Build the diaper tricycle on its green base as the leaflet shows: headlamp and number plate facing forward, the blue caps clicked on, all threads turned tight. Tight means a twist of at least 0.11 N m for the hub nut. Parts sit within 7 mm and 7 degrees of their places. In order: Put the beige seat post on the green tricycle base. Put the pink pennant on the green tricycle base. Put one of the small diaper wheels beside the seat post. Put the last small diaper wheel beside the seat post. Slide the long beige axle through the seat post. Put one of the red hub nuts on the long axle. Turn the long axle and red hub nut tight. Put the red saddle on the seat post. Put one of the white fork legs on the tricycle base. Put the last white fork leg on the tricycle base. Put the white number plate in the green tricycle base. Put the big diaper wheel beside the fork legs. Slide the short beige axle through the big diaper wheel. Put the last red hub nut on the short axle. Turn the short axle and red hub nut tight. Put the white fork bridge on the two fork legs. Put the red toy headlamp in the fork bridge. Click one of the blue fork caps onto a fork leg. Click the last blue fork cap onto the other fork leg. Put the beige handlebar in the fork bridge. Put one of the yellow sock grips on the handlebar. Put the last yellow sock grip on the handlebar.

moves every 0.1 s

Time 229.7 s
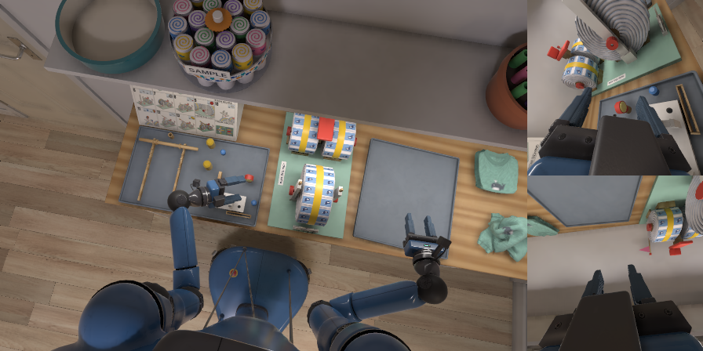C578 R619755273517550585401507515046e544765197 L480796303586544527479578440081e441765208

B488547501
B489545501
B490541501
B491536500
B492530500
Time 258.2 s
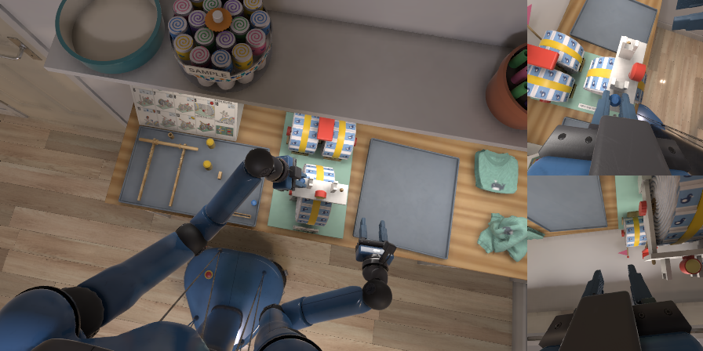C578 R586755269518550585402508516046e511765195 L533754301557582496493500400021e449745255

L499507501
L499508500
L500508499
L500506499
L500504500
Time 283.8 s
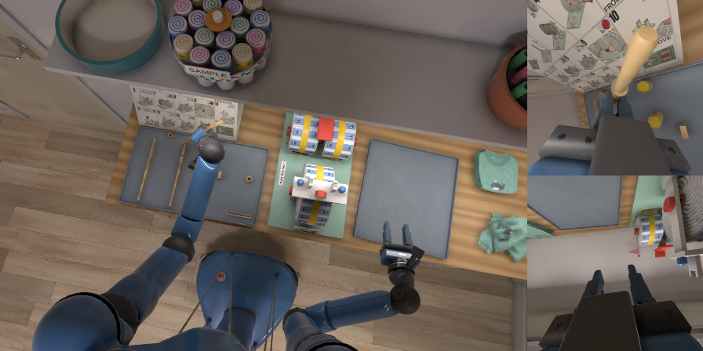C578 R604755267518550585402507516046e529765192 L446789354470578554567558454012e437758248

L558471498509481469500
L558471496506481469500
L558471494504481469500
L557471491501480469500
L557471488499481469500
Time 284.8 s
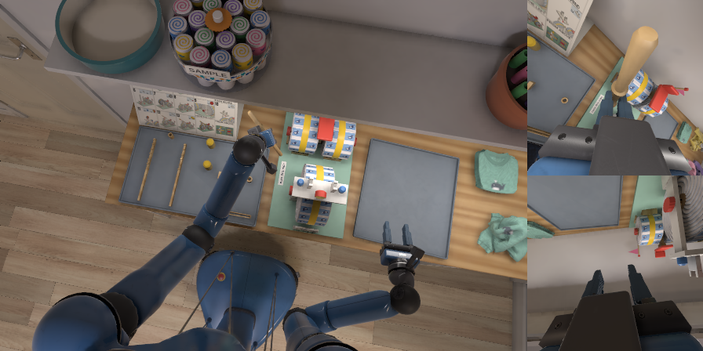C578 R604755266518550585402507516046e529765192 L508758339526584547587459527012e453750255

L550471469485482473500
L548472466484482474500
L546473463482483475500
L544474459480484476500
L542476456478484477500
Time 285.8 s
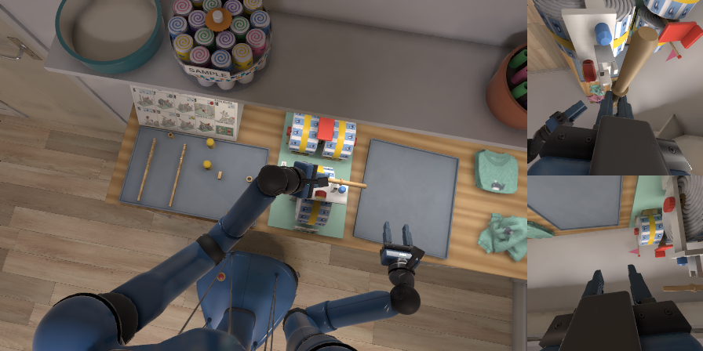C578 R604755266517550585402507516046e529765192 L549741298569571515517464592012e463749248

L503512494496499498500
L500508499
hold
L499500500500500500500
hold
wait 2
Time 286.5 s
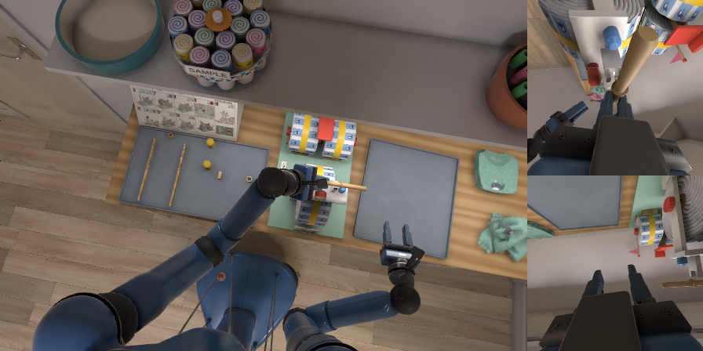C578 R604755266517550585402507516046e529765192 L549743298570570514516466593012e461751247

L499502501
L498504501500500499500
L499506500
L499507500
L500509500
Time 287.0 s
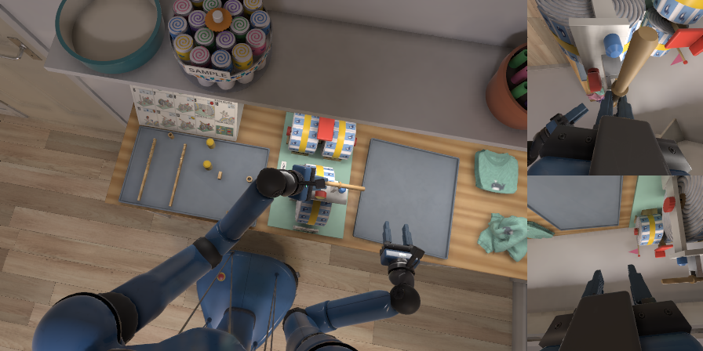C578 R604755266517550585402507516046e529765192 L548746298571570514515466593012e460752246

L500511500
L500510499
L500505500
L500502500
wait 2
L500501500499500500510
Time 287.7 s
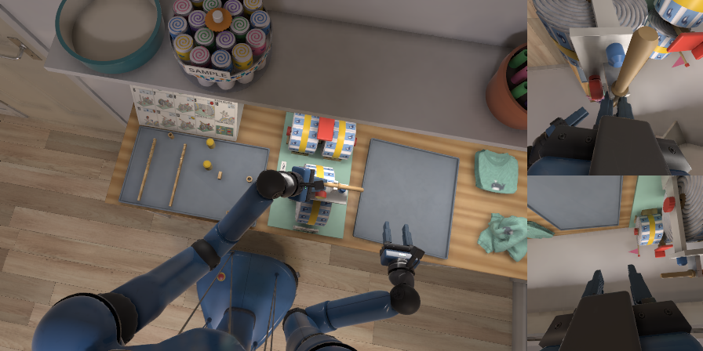C578 R604755266518550585402507516046e529765192 L549750298571569514515466593012e458753244

L500501500499500500507
hold
hold
hold
hold
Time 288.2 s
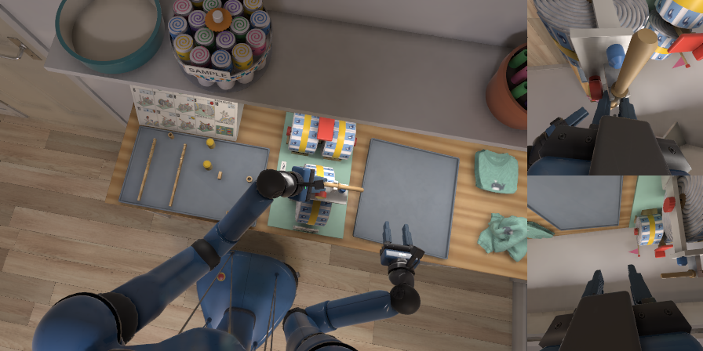C578 R604755266517550585402507516046e529765192 L549750298571569513515466593019e458753244

L498498500
L495495499
L492491498
L488488498
L483485497
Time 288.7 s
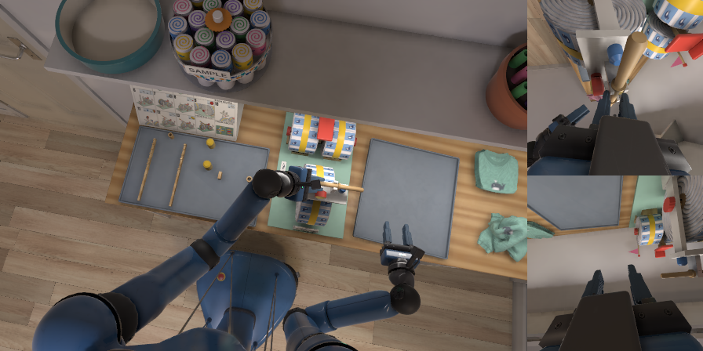C578 R604755266517550585402507516046e529765192 L545747297571569514515466593019e458753245

L477481497500499500500
L467482500499496501529
L455486505497492501500
L447495512495488501500
L444506519493484500500
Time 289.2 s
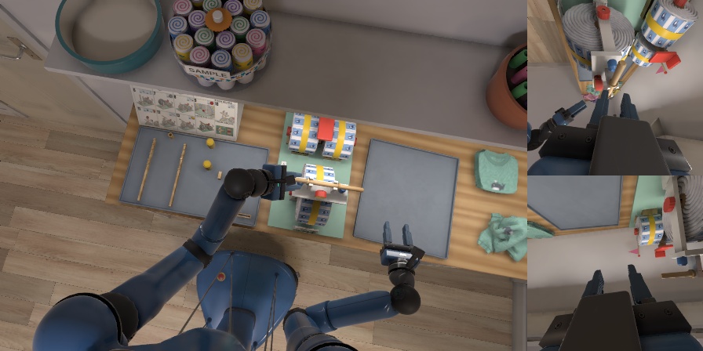C578 R604755266517550585402507516046e529765192 L525739299568571519505470595032e450756245

L445517524492482500500
L448525528491481501500
L453529530491481502500
L456533531491481502500
L458535532492481503500
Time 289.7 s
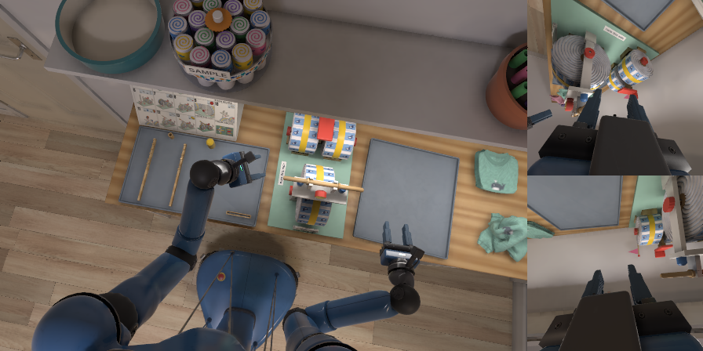C578 R604755266517550585402507516046e529765192 L497752314559575529471486595048e438760241

L460537532492481503500
L461539532491481504500
L462540531491481504500
L463541531492482505500
L464542531493482505500
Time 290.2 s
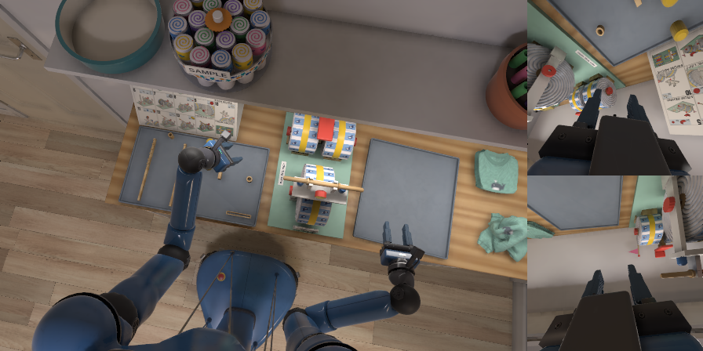C578 R604755266517550585402507516046e529765192 L476774331542584533441498581048e433760242

L464542530493483506500
L464542528493483506500
L464543526493483505500
L464544524493484505500
L466543521494486505500
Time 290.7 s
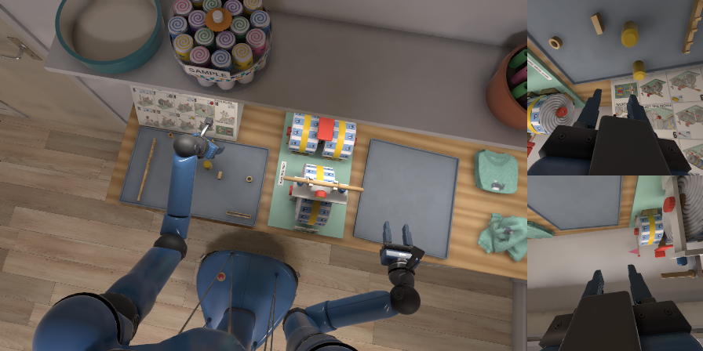C578 R604755266517550585402507516046e529765192 L456798346524592531419501558048e430758250

L471538518496489504500
L480531513498492503500
L490523508499496501500
L497514505500498501500
hold
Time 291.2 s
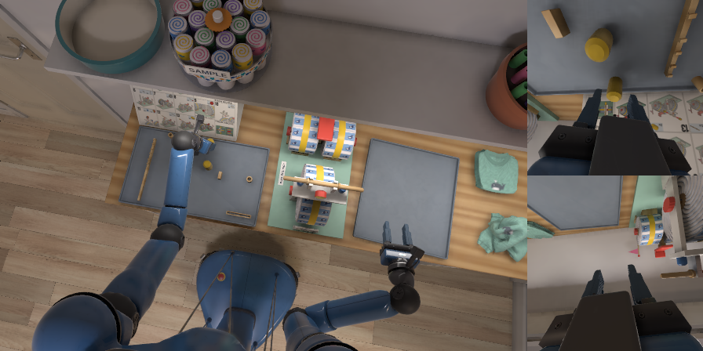C578 R604755267518550585402507516046e529765192 L446814352516594529412501547048e429755256

hold
hold
hold
L502507503
L504515507501501499500
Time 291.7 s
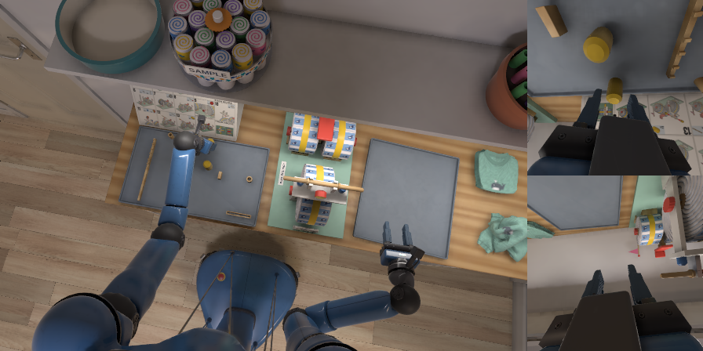C578 R604755266518550585402507516046e529765192 L447816353516594529412500547048e430754256

L505519508
L504518507
L503513505
L501507503501500500460
L500503500500500500460
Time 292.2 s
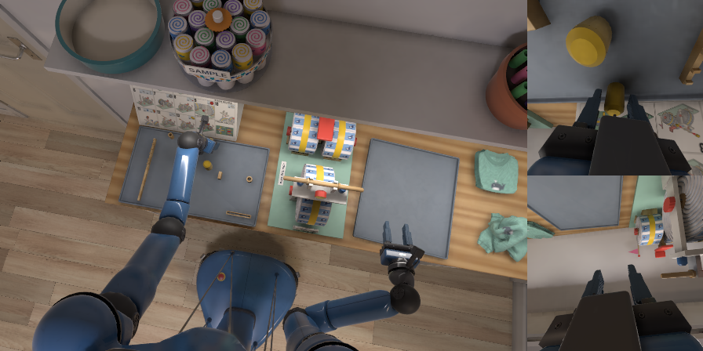C578 R604755267518550585402507516046e529765192 L449823356517594530412500548048e430752260

L500500499500500500460
hold
L500500500500500500460
L500500500500500500469
L500499500
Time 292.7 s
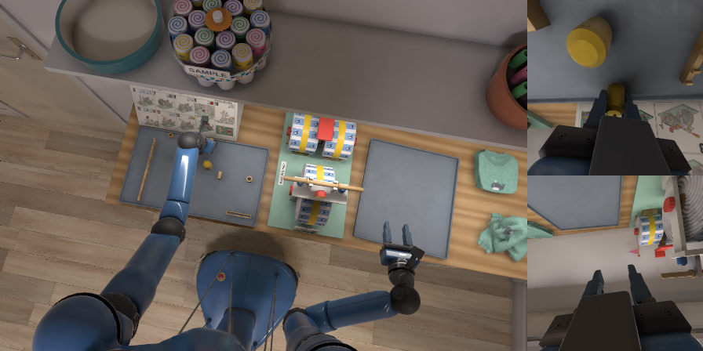C578 R604755266518550585402507516046e529765192 L449823356517594530412500548030e430752260

L500496500
L500492499
L502486497500500499500
L507479494500501495500
L516470487500502487500
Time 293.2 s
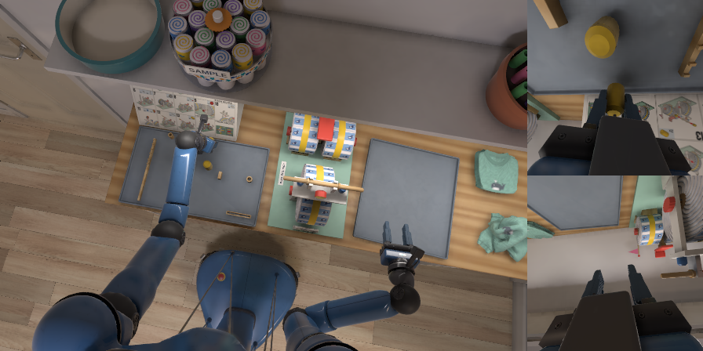C578 R604755267517550585402507516046e529765192 L451815354522593530413505549030e430753258

L525461479500503480500
L533456472499505474500
L538453468499506470500
L540452466500506469500
L540453466500505468500
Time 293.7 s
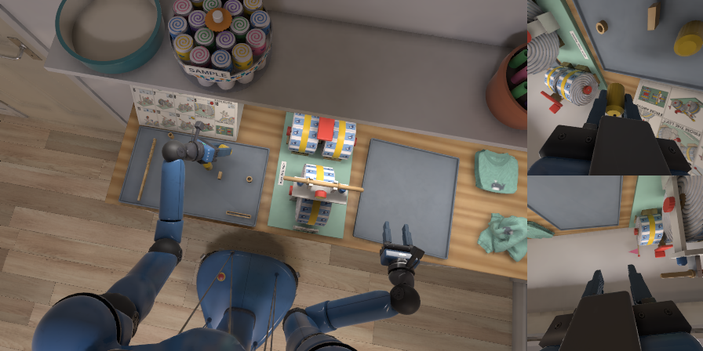C578 R604755266517550585402507516046e529765192 L470791338566570527430545556030e427760245

L541453466499505467500
L541452465499506467500
L541452465500506467500
L541453465500506467500
L540454465499505468500
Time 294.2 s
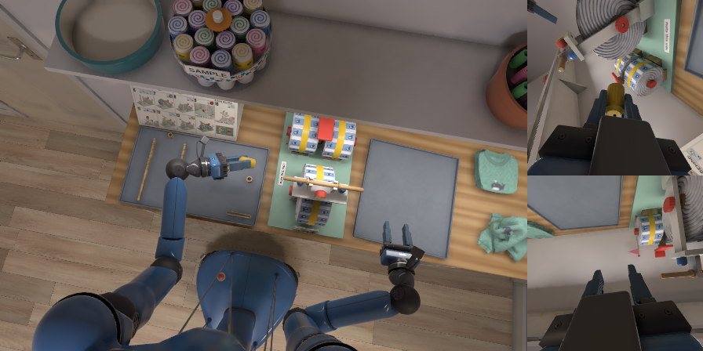C578 R604755266518550585402507516046e529765192 L492766319596520518474575560030e427764231

L539455465499505469500
L537461469500505472500
L532469475500504477500
L525480483500502485500
L518490491500501492500
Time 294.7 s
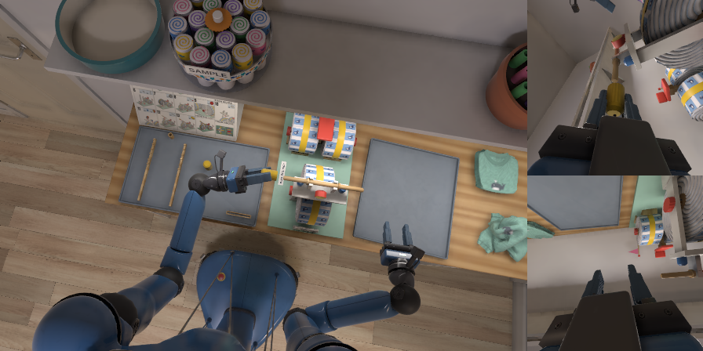C578 R604755266518550585402507516046e529765192 L509749306597480511509579561030e428765223

L509496496
L503499499499500499500
hold
L500500500500500500500
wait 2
L502500499
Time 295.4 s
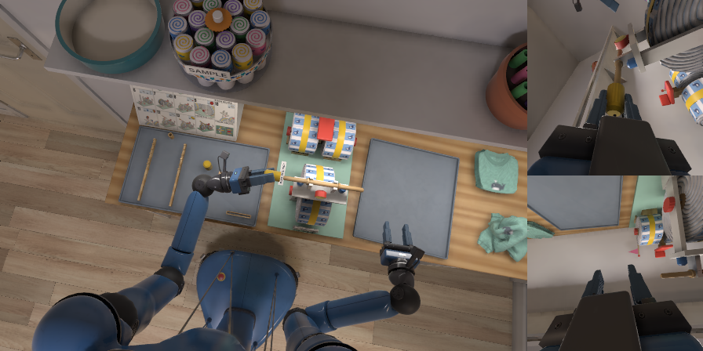C578 R604755266518550585402507516046e529765192 L511749305597479511510579560030e428765223

L504501498
L506501498501499500500
L507501498
L511500498
L514500497
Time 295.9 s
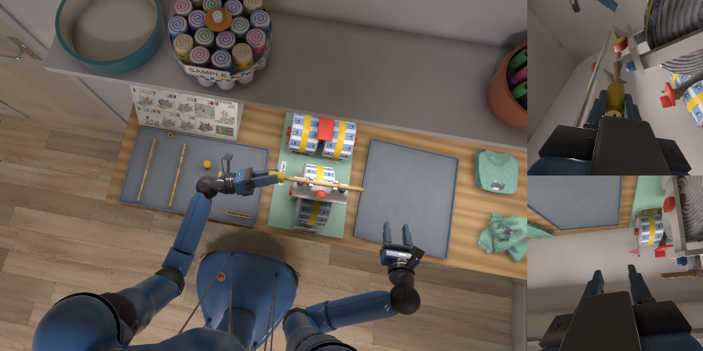C578 R604755266518550585402507516046e529765192 L515749304597479512510578561030e429765223

L516499497
L517499497
L515500498
L511500498
L507500498
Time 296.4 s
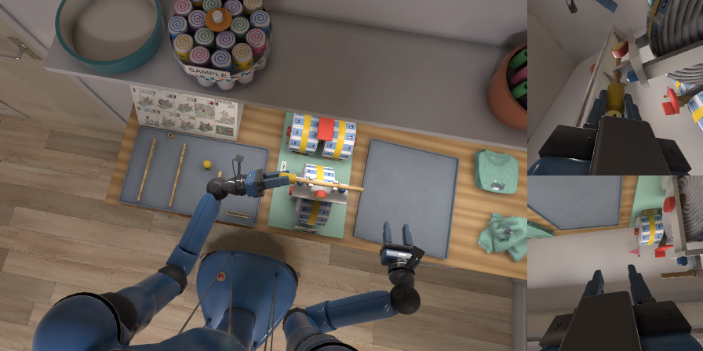C578 R604755266518550585402507516046e529765192 L523749303597479512510578561030e431764225

L504500499
hold
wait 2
L500500500500500500517
hold
hold
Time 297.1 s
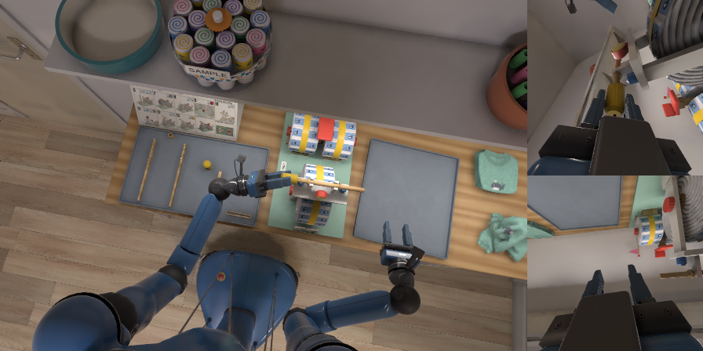C578 R604755266517550585402507516046e529765192 L524749303597479512510578561036e431764225

hold
hold
hold
R499497499500499500503 L498500499
R496493497499499499500 L494501499
R487492498497494495500 L488502499
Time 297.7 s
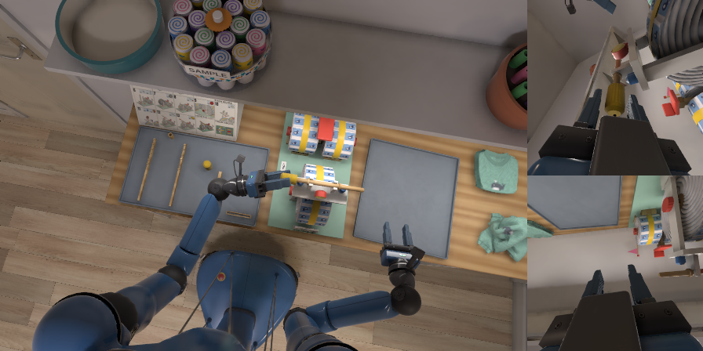C578 R604754266517550585401508515046e529765193 L523750303597479512510578561047e431765224

R472493501495485490500 L483503498
R460497505493476486503 L478504498
R452503508492470483500 L474504500502500501500
R447508509492467482500 L472501510508501503500
R446511509494466481500 L472496525516503507500
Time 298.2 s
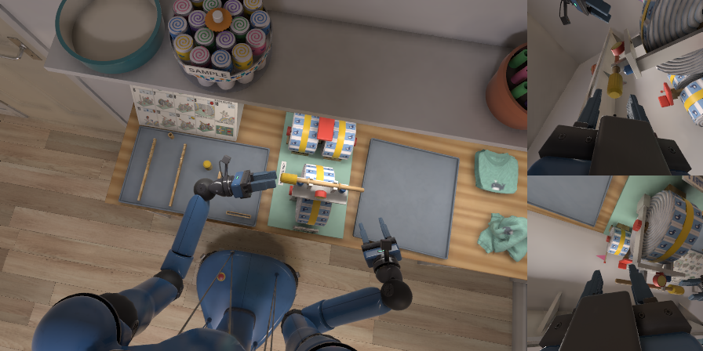C578 R585754268498558581408531475049e527765191 L512751302597480511509577563047e428765222

R445514509496466481500 L472492538522504510500
R444516509498466480500 L471490545525505512500
R443518508500466480500 L473489544523505512500
R441519507501467480500 L476489539520505512500
R440519507503467479500 L485491529516504510500
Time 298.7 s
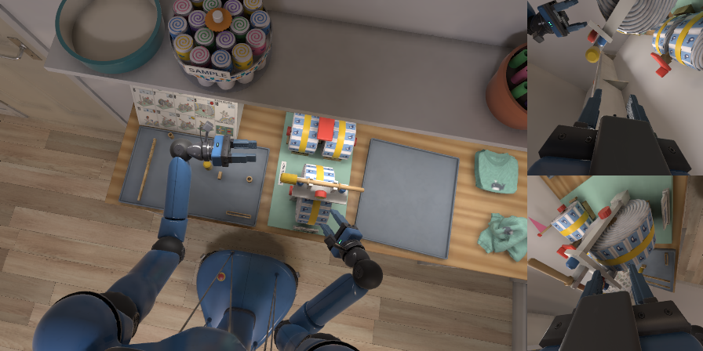C578 R551763273472569567464557426049e522764183 L496746326600500497503544590047e429758249

R439520507505468479500 L497493518511502507500
R440522508507469479500 L503496509506501504500
R441523509508470479500 L503498503
R441524511508472479500
R441524513509473480500
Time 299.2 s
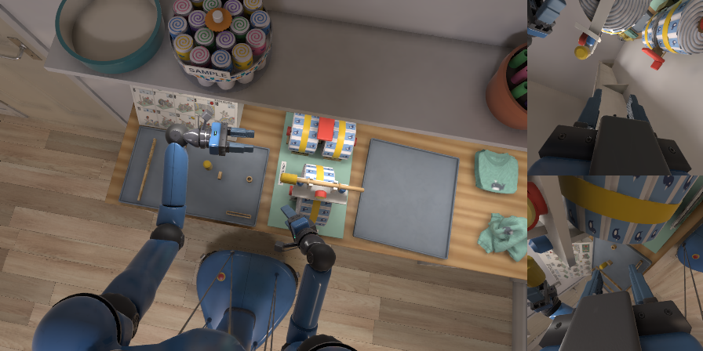C578 R522774277466574558526567430049e528763172 L495744331600507494503534594047e429755256

R441524515510474480500
R442525517510475479500
R443525519510475479500 L500500500
R444524522510475480500
R446524525510476481500
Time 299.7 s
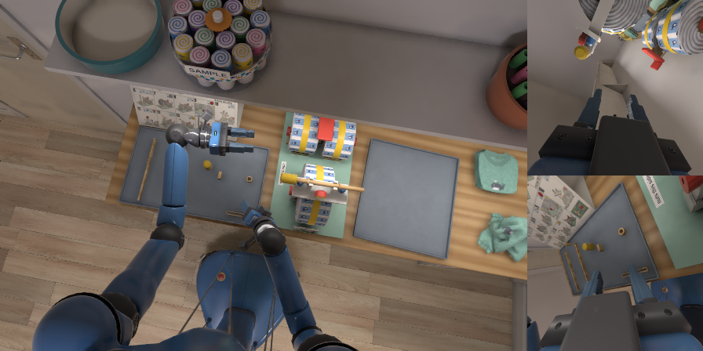C578 R487789287469577555581552472049e535765184 L495744331600507495503534594047e429755256

R448524528510477481500
R450524533510477481500
R452524537510478481500
R456524542510478482500
R461523546509479484500
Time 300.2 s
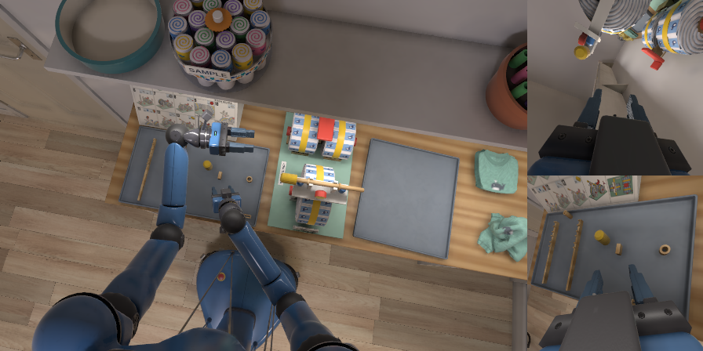C578 R461803306473578557596520518049e522764206 L495744331600507495502534594047e429755256

R468522547507481487500
R475520544505485489500
R483517536504489493500
R489514525503494497500
R495509514501497499500
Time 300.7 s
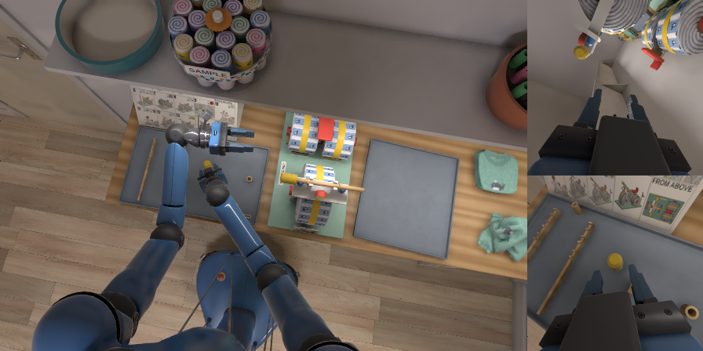C578 R448813326472577558590501543049e509756226 L495745331600507495503534594047e429755256

R498503506
hold
hold
hold
R499507505
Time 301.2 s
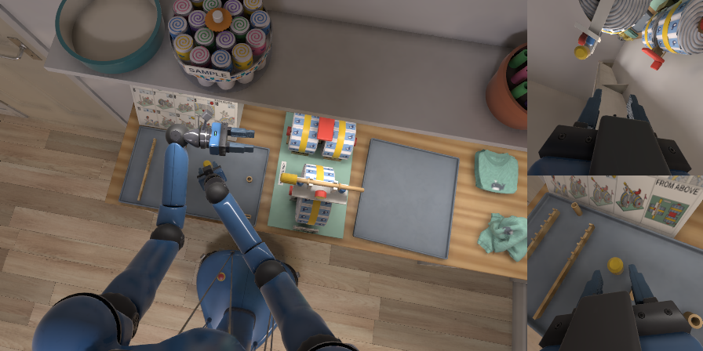C578 R448814327472577557590500544049e508755228 L495744331600507495503534594047e429755256

R497514510500501500500
R495516512
R494516512
R496511509
R498505504500500500460
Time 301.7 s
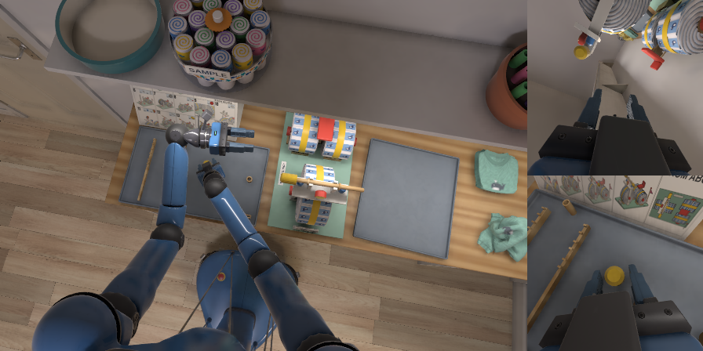C578 R445822333472577557590500543049e503749236 L495745331600507495503534594047e429755256

R500502501500500500460
R500500499500500499460
R500499500
R500499500500500500500
R500500500500500500464
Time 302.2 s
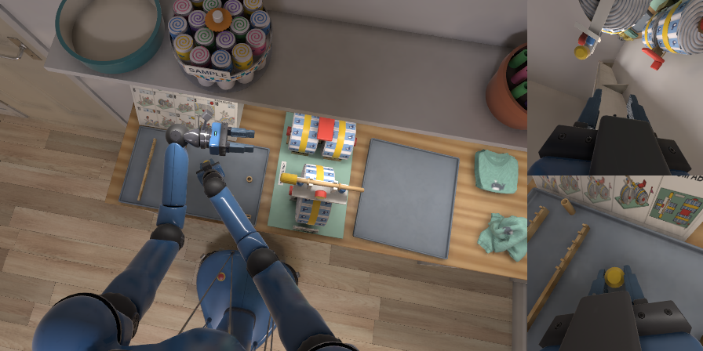C578 R445822334473577557590500543031e502749237 L495744331600507495503534594047e429755256

hold
hold
R500499500
R500496500
R500491499
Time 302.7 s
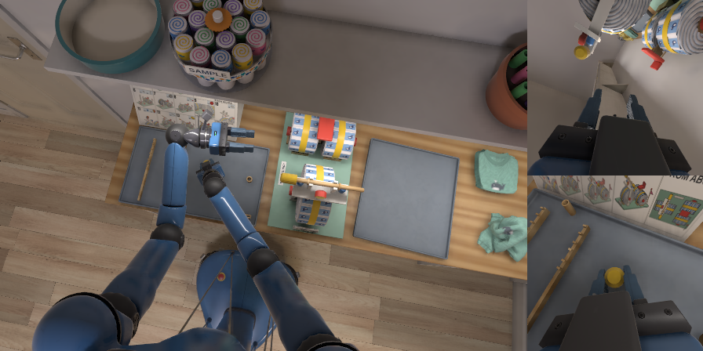C578 R445822334473577557590500543031e502749237 L495744331600507495503534594047e429755256

R501484497500500501500
R502478492499501501500
R507473478497504502500
R512470463495507504500
R520472453492510506500
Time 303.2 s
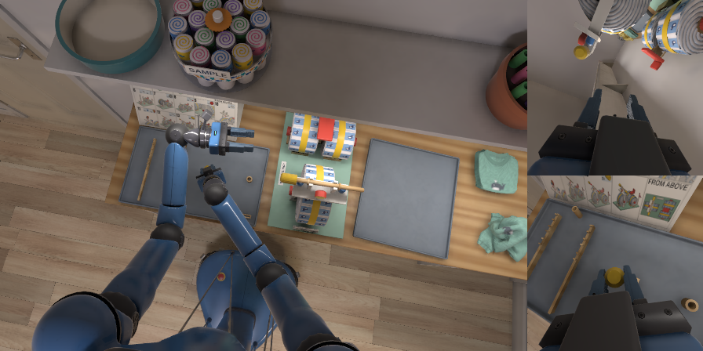C578 R449808322473579555593507536031e509757226 L495745331600507495503534594047e429755256

R527474449490512507500
R534476451488513509500
R540477457486513511500
R546477464485514513500
R549477470485515514500
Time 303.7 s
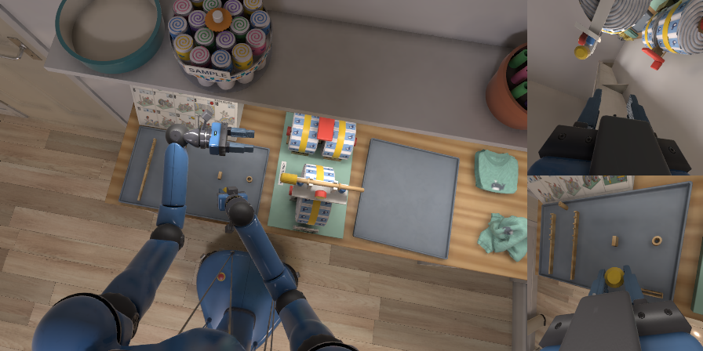C578 R468796300470585543595528511031e524764207 L495744331600507495503534594047e429755256

R551476475486514516500
R552475478488514518500
R553475479491514519500
R553475480493513520500
R553475480495512521500
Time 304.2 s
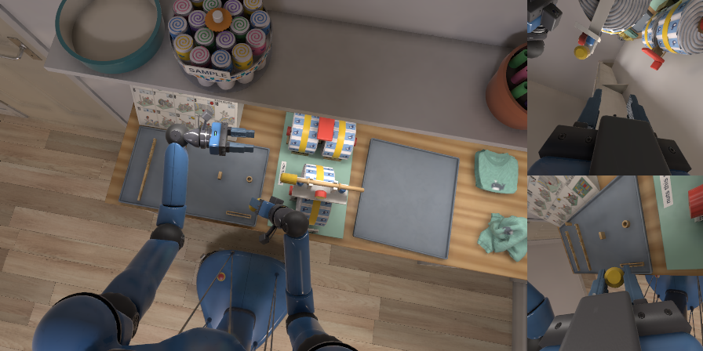C578 R499780286449578537576561478031e531765192 L495744331600507495503534594047e429755256

R553475480497512521500
R553476481500512521500
R554476482502512521500
R556476483504511521500
R558477485506511520500
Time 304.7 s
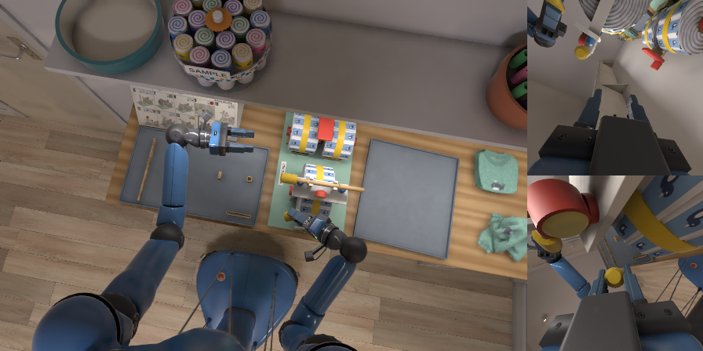C578 R529767276432552551541585468031e526765185 L495744331600507495503534594047e429755256

R560479489507510518500
R561479493508510516500
R562480498509509515500
R564482504510508513500
R564484512510507511500
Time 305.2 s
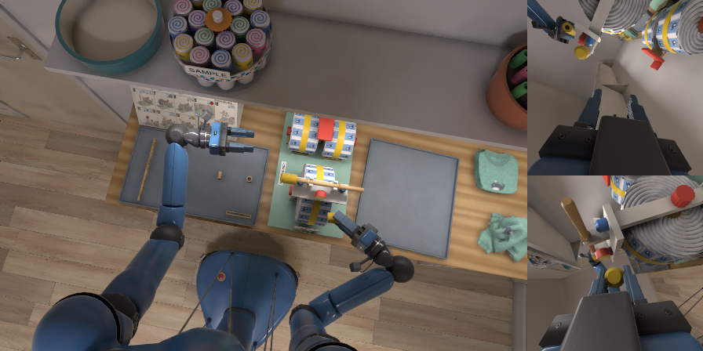C578 R562756275431523568511597479031e534765195 L495744331600507495503534594047e429755256

R563486519510507509500
R559488526509506507500
R552490531507505505500
R538492530505503504500
R523495525504502502500
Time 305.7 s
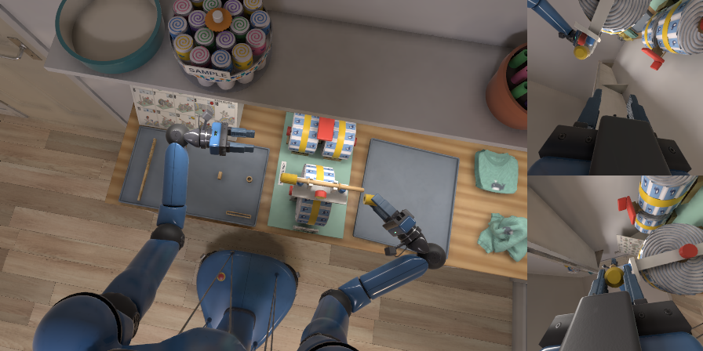C578 R586751287434506575500600491031e555761206 L495744331600507495502534594047e429755256

R509497518502502501500
R499499511
R497499505501501500500
hold
hold
